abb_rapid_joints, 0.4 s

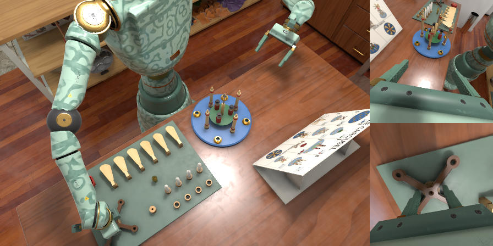R joints 61 62 -91 41 -93 67 -118, 406 -635 783, 0 0 -100, -96 27 0, 56. L joints 49 59 -53 87 -86 86 70, 454 255 945, -6 -77 -63, -100 9 0, 110. Torso joints 361. Base. Camera 716 -517 1765, -35 33 -88, 75 66 -5
T_ROB_R: MoveAbsJ [60.9,62.0,-91.3,40.8,-93.2,66.9,-118.2], vmax, fine, tool0;
T_ROB_R: g_MoveTo 55.7;
T_ROB_L: MoveAbsJ [48.7,58.9,-53.2,87.1,-86.3,86.2,70.4], vmax, fine, tool0;
T_ROB_L: g_MoveTo 110.0;
Set_torso [361.4];
Set_base [0.0,0.0,0.0];

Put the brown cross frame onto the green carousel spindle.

T_ROB_R: MoveAbsJ [60.7,61.5,-91.0,39.3,-92.4,67.5,-119.9], vmax, fine, tool0;
T_ROB_R: g_MoveTo 28.7;
